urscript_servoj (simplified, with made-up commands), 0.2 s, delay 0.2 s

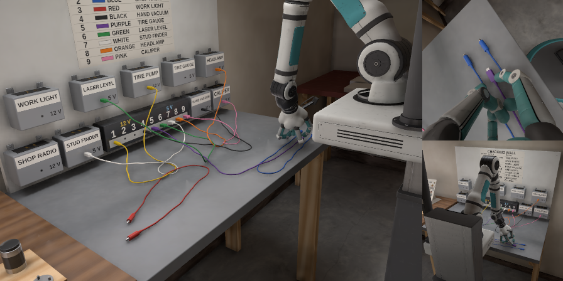R joints 6 32 139 -83 33 -16, 381 -166 32, 1 -54 -84, -2 84 -54, 39, tips 0 28 100, 19 -7 146, 16 22 109, -16 22 108, -19 -7 147. Torso joints 752. Base. Camera -191 1038 526, 60 -71 -36, -78 -63 -5
servoj([0.0981, 0.5551, 2.4346, -1.4535, 0.5682, -0.2781])
rq_move(192)
set_thumb([0.000, 0.028, 0.100])
set_index([0.019, -0.007, 0.146])
set_middle([0.016, 0.022, 0.109])
set_ring([-0.016, 0.022, 0.108])
set_little([-0.019, -0.007, 0.147])
set_torso([0.752])
set_base([0.000, 0.000, 0.0000])

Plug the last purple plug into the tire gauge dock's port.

servoj([0.1239, 0.6221, 2.4129, -1.5528, 0.5612, -0.1929])
set_little([-0.019, -0.007, 0.146])
set_base([0.000, 0.000, 0.0001])
